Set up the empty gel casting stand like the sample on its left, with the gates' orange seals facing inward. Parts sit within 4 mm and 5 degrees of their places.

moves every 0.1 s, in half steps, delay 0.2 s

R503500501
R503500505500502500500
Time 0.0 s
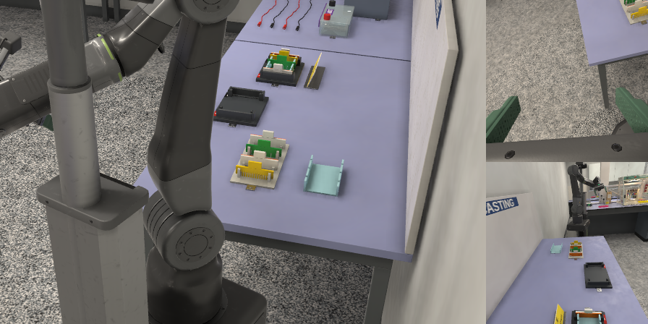C531 R409634505506563577594521475110e488568486

R502500514497504499500
R506504539495510498500
R511508570492518497500
R515510597488524494500
R520512617484528494500
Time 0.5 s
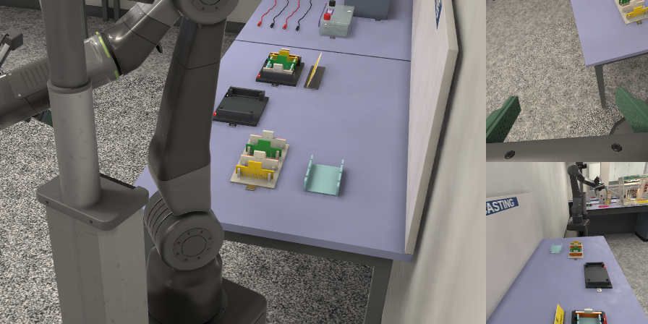C531 R410635513513566574592519467110e488568485

R523512627483530497500
R522514629484528499500
R519516628486524498500
R517518629487518500500
R514520631487514502500
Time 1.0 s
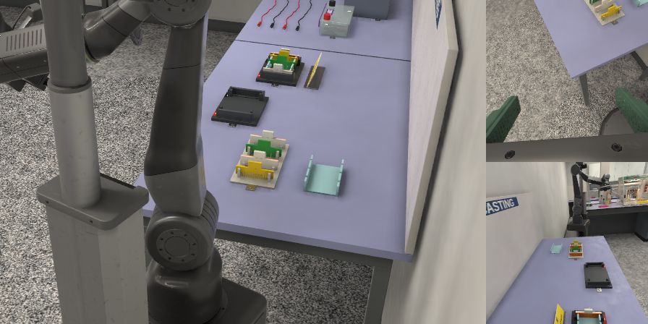C531 R415639545532575557581509443110e478568483

R509524631488510503500
R502528630488506503500
R497532628490502502500
R490540627491498504500
R484546625493496503500
